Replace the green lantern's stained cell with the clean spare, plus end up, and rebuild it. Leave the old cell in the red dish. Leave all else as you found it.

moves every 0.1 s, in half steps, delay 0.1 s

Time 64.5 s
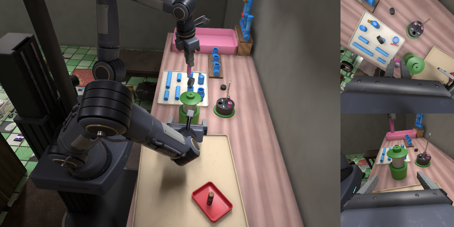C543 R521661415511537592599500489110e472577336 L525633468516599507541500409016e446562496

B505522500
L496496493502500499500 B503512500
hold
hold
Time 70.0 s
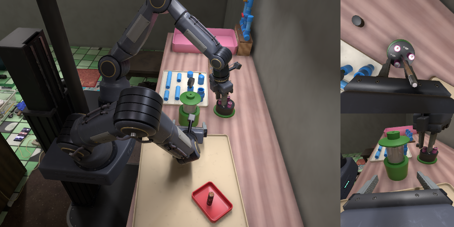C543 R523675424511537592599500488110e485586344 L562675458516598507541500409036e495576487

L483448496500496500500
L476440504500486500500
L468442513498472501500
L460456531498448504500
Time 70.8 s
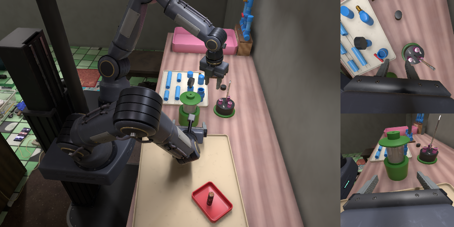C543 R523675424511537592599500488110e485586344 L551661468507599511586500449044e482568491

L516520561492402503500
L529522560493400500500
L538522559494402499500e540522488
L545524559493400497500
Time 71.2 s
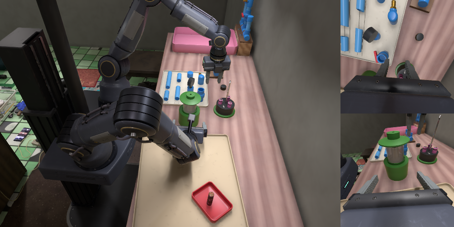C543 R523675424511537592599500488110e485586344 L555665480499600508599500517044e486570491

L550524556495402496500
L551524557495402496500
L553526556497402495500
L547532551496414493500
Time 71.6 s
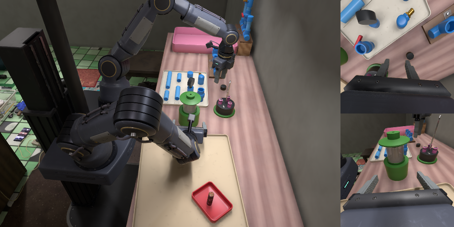C543 R523675424511537592599500488110e485586344 L566670492497600502564500577044e495577489

L539536542498428494500
L524532530500452496500
L511522514501476497500
L503510505
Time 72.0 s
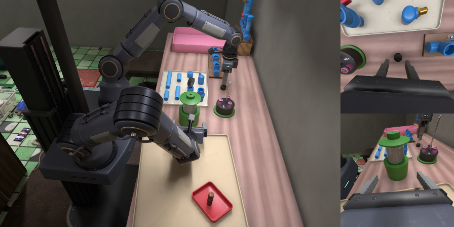C543 R523675424511537592599500488110e485586344 L573677499499600500524500597044e503584489

L500504500499498498500
hold
L497498499500500500500
hold
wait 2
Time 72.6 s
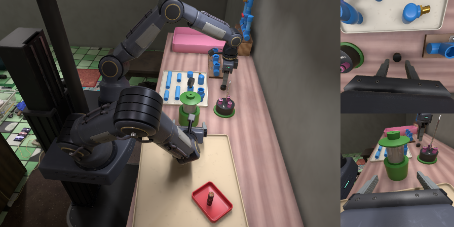C543 R523675424511537592599500488110e485586344 L573678500500600500522500598044e504584490

R498502508 L497504499
R499504517 L497510499
R502508532 L497520499
R502512544 L497526499
R503516553 L497528499
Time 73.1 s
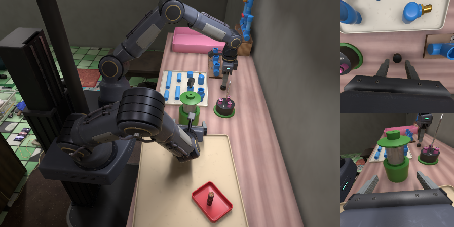C543 R523676427511537592599500489110e487588345 L573681500500600500522500598044e504585490

R503516556 L497526499
R503516553 L497522499
R503512548 L497518499
R502510537 L497512499
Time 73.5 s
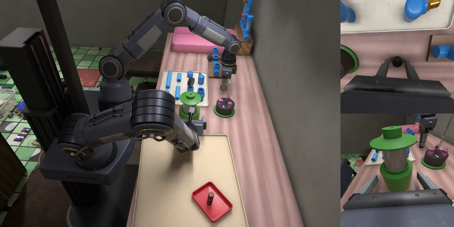C543 R525680438511537592599500489110e494592349 L573687500500600500522500598044e506587490

R500506526 L499508498
R498502511
R497500502
hold
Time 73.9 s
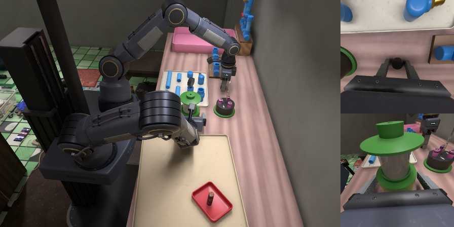C543 R525682444511537592599500489110e497595352 L573689500500600500522500598044e507588490

L498498501
hold
hold
hold
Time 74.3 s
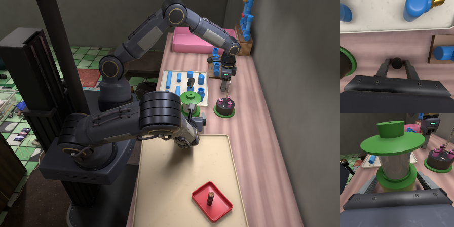C543 R525681444511537592599500488110e497595352 L573689500500600500522500598044e507588490

R499498498
hold
hold
hold
R497500499500498500472 L497498499500500500476
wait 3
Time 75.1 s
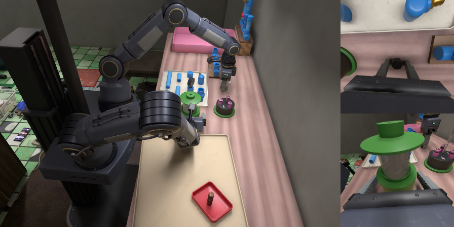C543 R525682444510537592599500489110e497595352 L573689500500600500522500598044e507588490

hold
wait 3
L499498498500500500490
R499498498500502500490
hold
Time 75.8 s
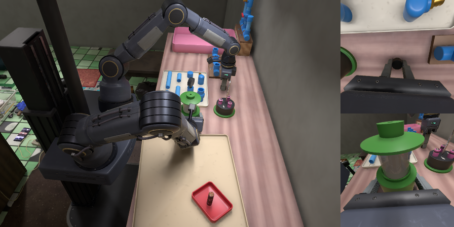C543 R525682444510537592599500489089e497595352 L573689500500600500522500598027e507588490

hold
hold
hold
hold
R497486499 L497488499
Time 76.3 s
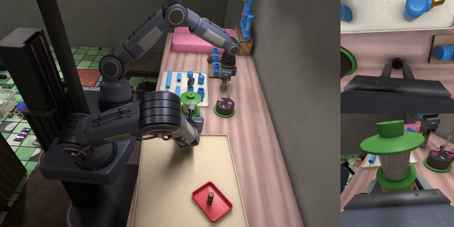C543 R525682444511537592599500488089e497595352 L573689500500600500522500598027e507588490

R497470499 L497478499
R496444500 L497460499
R497426499 L498446501500496500500
R497410499 L497434499500488500500
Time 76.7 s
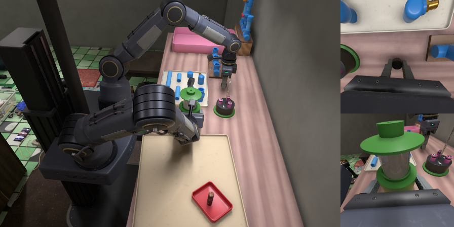C543 R525674444511537592599500488089e493590352 L573683500500600500522500598027e506587490

R500406500 L497430499500476500500
R500404500500498500500 L499428498500454500500
R504404502 L499430498500434500500
R512410504 L498442497500418500500
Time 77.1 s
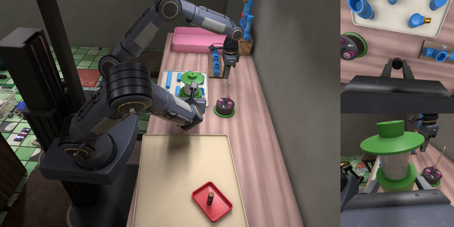C543 R525655444510538592599500489089e480577353 L573669500500600500497500600027e501582489

R523416509502498499500 L497452499500410500500
R539426516502496499500 L497458499500406500500e498494471
R550438522500494500500 L499462498500404500500
R562458526500492500500 L500466496500404500500
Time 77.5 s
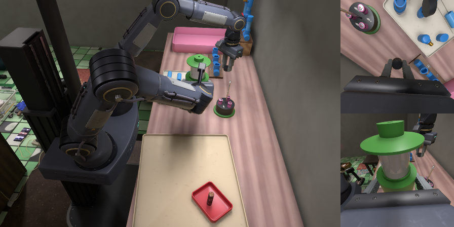C543 R531639446508538592600500491089e473571356 L573659500500600500438500578027e499579484

R572470530500492500500 L499466498500402500500
R576486532502492499500 L496466498500404500500
R579492534502490499500 L497464499500402500500
R578500533502490499500 L496466498500402500500
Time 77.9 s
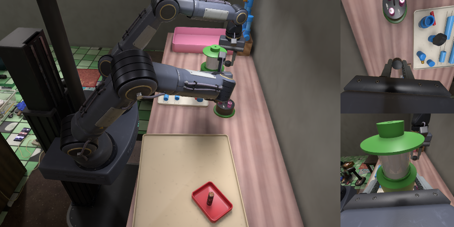C543 R547634453502538593600500498089e482576363 L573652499500600500402500520027e499578479

R577504531500492500500 L496466498500402500500
R568514528500494500500 L498464497500402500500
R557526522502494499500 L497464499500404500500
R542542518 L496466498500406500500
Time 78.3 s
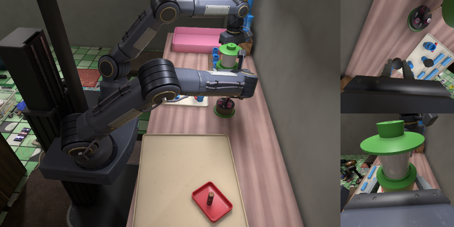C543 R562636459496538592600500504089e495587372 L573645499500600500412500452027e498578475

R526552511502498499500 L496470498500416500500
R512554504 L498476497500436500500
R503554501 L498484497500456500500e508510487
R499542498 L499492498500478500500
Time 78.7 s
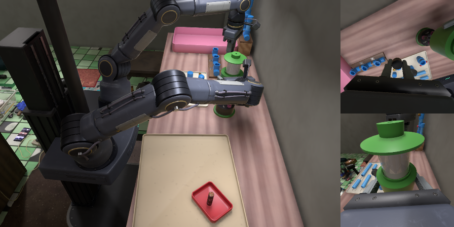C543 R567647461494537593600500506089e503597376 L573640499500600500449500414027e499578472

R499526498 L497496499
R496510498
hold
R497498499
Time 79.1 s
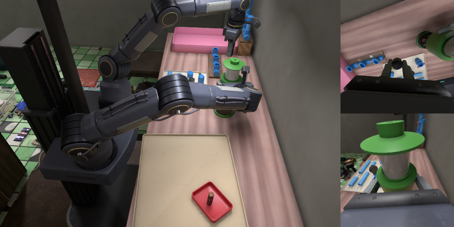C543 R567652461494537593600500506089e505600376 L573640499500600500454500411027e499579471

hold
hold
R497500499
R499504498
R499516498
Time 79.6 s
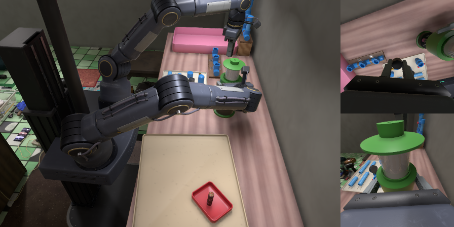C543 R567653461494537593600500506089e505600376 L573640499500600500454500411027e499579471

R499526498
R497538499
R499546498
R499550498
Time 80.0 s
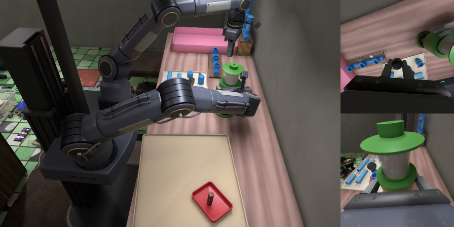C543 R568659461494537593600500506089e506603376 L573640499500600500454500411027e499579471

R499550498
R497546499
R497542499
R497534499
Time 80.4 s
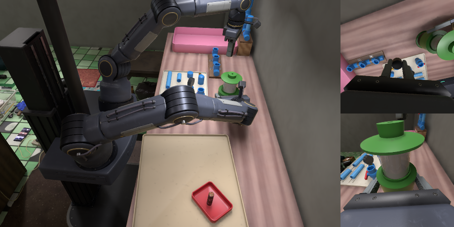C543 R568670461494537593600500506089e509609376 L573640499500600500454500411027e499579471

R496532498
R496528498
R497526499
R499522498
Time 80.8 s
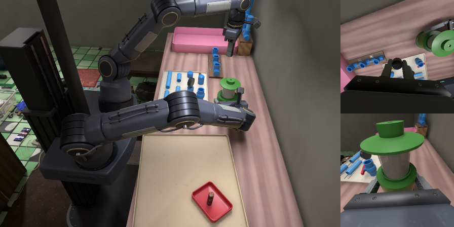C543 R568677461494537593600500506089e511613376 L573640499500600500454500411027e499579471

R499516498e504512509
R499510498
R497506499
hold
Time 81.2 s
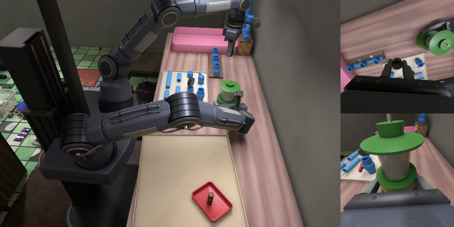C543 R568680461494537593600500506089e512616377 L573640499500600500454500411027e499579471

hold
L494498483500498500500
L491498463500496500500
L484498434500494500500
L478498411500494500500
